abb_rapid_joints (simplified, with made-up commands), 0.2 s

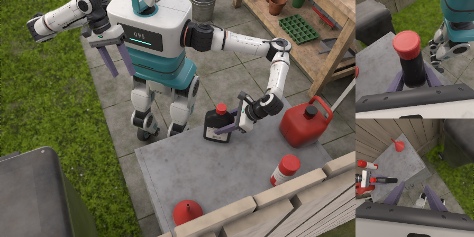R joints 107 15 -57 101 -77 99 91, 365 49 332, 19 40 -90, 8 -92 -39, 70. L joints 108 107 -103 104 -55 91 -83, 302 418 98, 9 -63 -78, -99 -14 0, 55. Torso joints 374. Camera 948 532 1121, -50 -23 -83, -39 92 -2
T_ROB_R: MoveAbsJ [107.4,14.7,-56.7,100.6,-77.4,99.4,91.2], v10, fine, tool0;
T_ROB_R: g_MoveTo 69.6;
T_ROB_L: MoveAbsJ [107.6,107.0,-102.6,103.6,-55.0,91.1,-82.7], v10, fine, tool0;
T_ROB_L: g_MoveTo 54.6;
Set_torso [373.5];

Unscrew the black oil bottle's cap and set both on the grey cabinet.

T_ROB_L: MoveAbsJ [107.6,107.0,-102.5,104.0,-55.5,91.0,-82.3], v10, fine, tool0;
T_ROB_L: g_MoveTo 44.8;
